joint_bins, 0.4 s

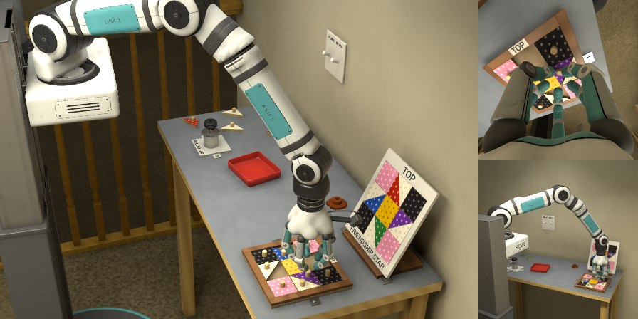R joints 40 66 76 0 36 128, 540 -406 66, 2 -2 -100, -98 -21 -2, 31, tips 0 -23 147, 22 -7 147, 15 19 146, -14 18 147, -23 -8 146. Torso joints 890. Base. Camera 112 -1512 1060, 20 83 -53, 97 -24 0

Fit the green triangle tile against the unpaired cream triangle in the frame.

113 92 185 130 79 88 56 128 127 128 128 128 128 128 128 128 128 128 128 129 129 128 128 128 128 128
